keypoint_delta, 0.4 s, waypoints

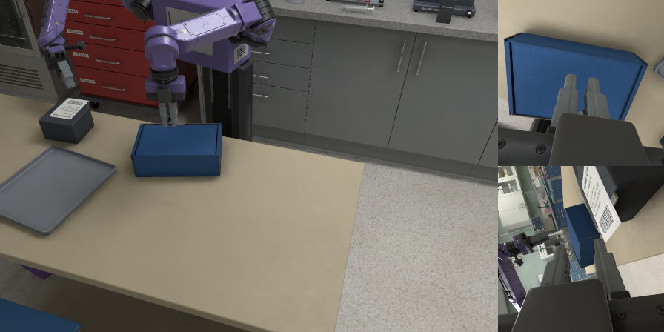R -594 736 1313, 49 28 -82, -14 96 24, 30. L -209 676 988, 0 100 -7, -100 0 -1, 12. Base. Camera 1716, 0 64 76, 100 0 0

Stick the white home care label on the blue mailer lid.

R500578500499440502511444481 L499500500
